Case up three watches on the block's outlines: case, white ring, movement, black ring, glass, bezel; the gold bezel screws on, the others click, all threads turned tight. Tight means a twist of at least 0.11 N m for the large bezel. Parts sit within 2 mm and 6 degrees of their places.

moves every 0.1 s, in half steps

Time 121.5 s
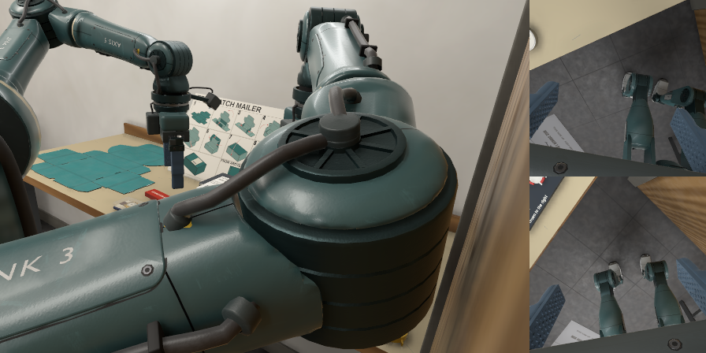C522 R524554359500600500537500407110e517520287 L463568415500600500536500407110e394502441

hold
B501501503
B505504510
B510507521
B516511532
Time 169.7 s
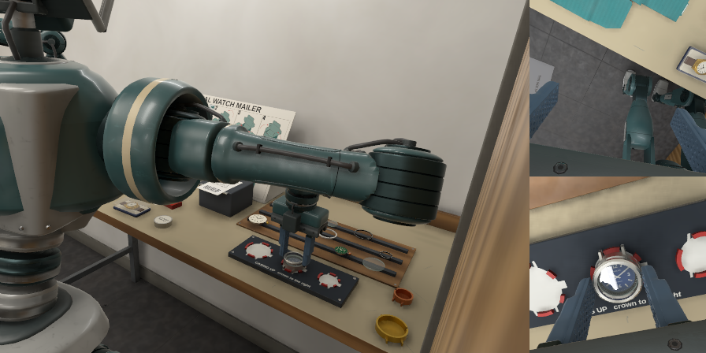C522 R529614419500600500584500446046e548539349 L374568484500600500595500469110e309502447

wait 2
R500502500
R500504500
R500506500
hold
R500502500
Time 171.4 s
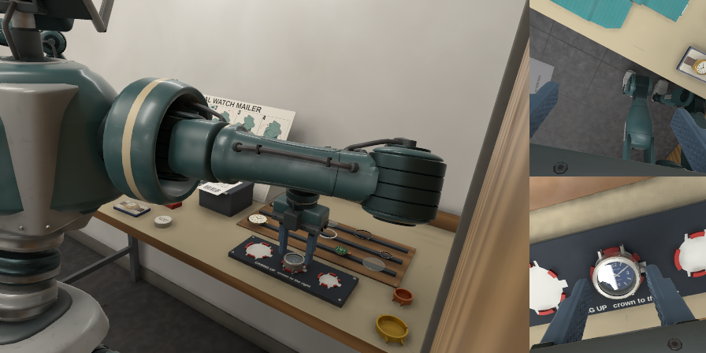C522 R529612418500600500584500446053e548539349 L374568484500600500595500469110e309502447

hold
R500500500
R500500500500500500483
hold
hold
hold
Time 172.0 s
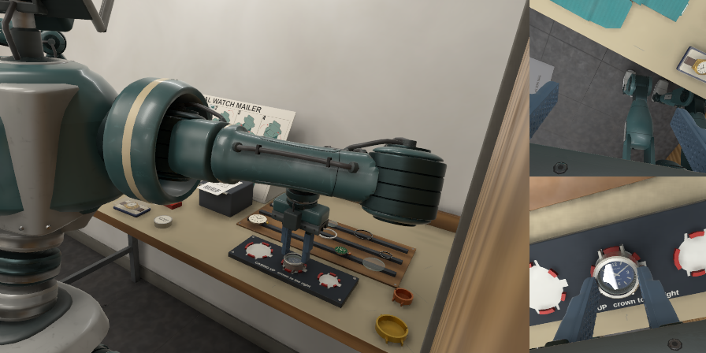C522 R529612419500600500584500446036e548538349 L374568484500600500595500469110e309502447

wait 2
R500502500
R500504500
R500508500
R500510500
R500512500
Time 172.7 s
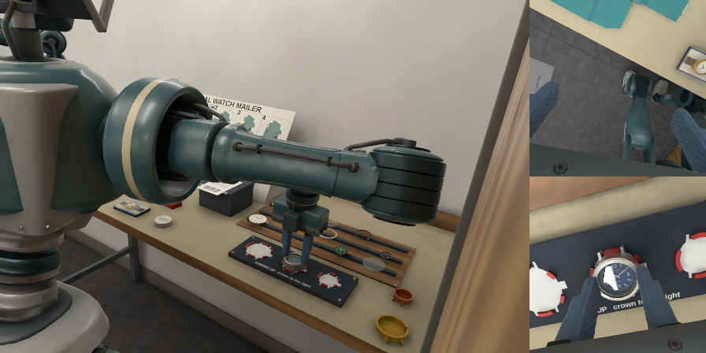C522 R529613419500600500584500446036e548539349 L374568484500600500595500469110e309502447

R500514500
R500518500
R500522500
R500526500
R500530500
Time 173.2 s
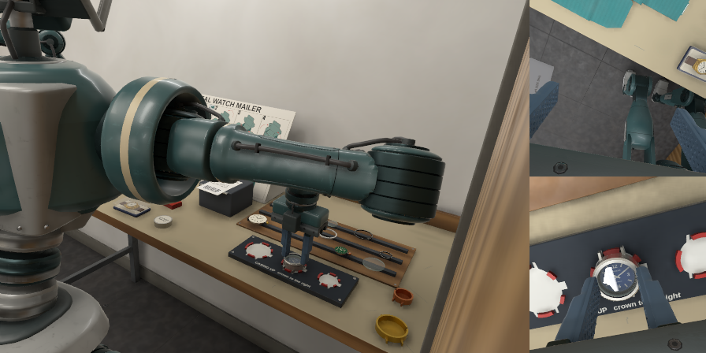C522 R529614419501600500584499446036e549539349 L373569484500600500595500469110e309502447

R500532498
R500530500
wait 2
R500520500
R500510500
R500502500
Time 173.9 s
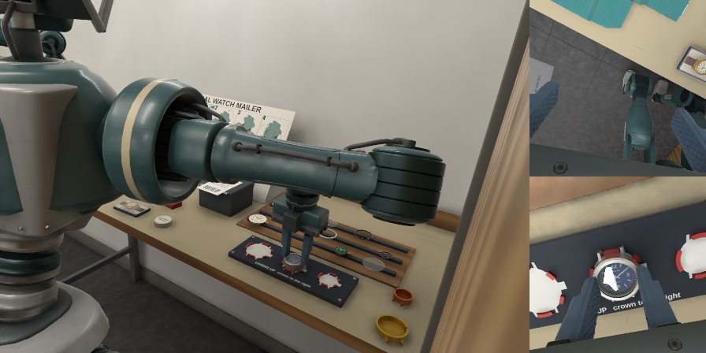C522 R529614419500600500584500446036e549539349 L374569484500600500595500469110e309502447

R500496500
R500494500
R500494500500500500517
hold
hold
